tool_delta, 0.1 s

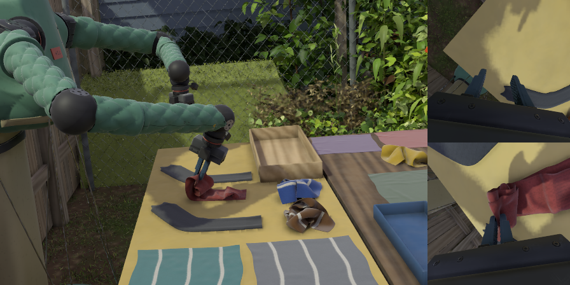R -94 600 1773, -40 90 14, 85 43 -31, 7. L -163 537 2250, 0 100 1, 61 1 -79, 50. Base. Camera 679, -2 27 96, 100 8 0

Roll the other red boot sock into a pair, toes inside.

R503513495515496493496 B500500500
